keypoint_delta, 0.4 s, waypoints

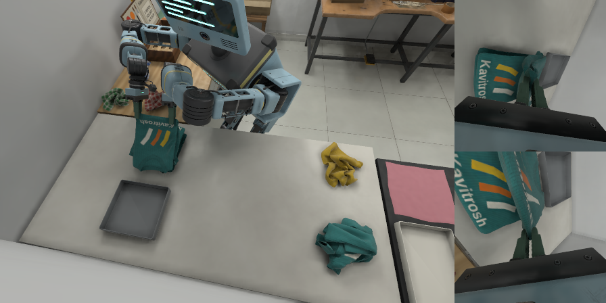R -432 758 657, -14 76 -63, -14 -65 -75, 7. L -272 762 624, -12 77 -63, -14 -64 -76, 7. Base. Camera 1741, -3 86 52, 100 3 0

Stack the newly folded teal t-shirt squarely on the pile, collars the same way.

R505547533499497498501503505 L507548532502503505501497498
